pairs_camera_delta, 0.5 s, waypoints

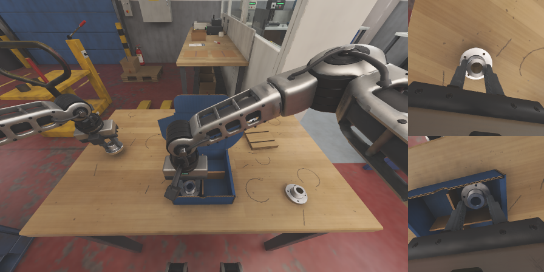R -47 153 431, 0 71 70, -100 1 -1, 42. L -372 36 549, -6 55 83, 96 -19 19, 33. Base. Head 0 45. Camera 466, 0 -71 -71

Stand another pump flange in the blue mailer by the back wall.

R: position x=+65 y=-32 z=-35 rotation rx=+0.2 ry=+0.2 rz=+0.0 grip=+18 | L: position x=+100 y=+3 z=-61 rotation rx=+0.2 ry=-0.4 rz=-0.3 grip=-9 | base forward=+0 left=+0 turn_left=+0.0 | head pan=+0.6 tilt=-0.3
